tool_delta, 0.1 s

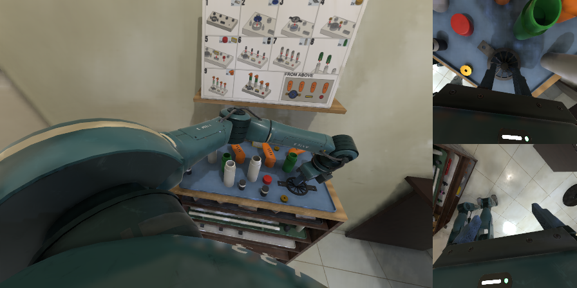R 427 277 -194, 0 100 0, 65 0 -76, 110. L 324 486 342, -7 98 19, 94 0 34, 36. Base. Head 49 41. Camera 534, 0 66 75, 100 0 0

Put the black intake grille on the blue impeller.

R500500500 L498499517499500500500 B500500500 E499500
